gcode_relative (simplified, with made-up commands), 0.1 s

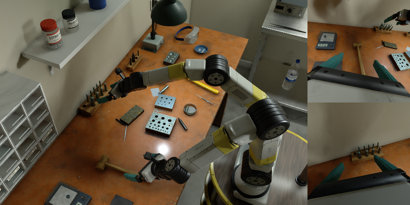R 875 33 172, 74 -4 -67, -6 -100 0, 110. L 533 357 187, 72 -19 -67, -26 -97 0, 110. Camera 173 978 1338, 29 -62 -73, -91 -42 0

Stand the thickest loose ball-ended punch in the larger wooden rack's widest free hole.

M2
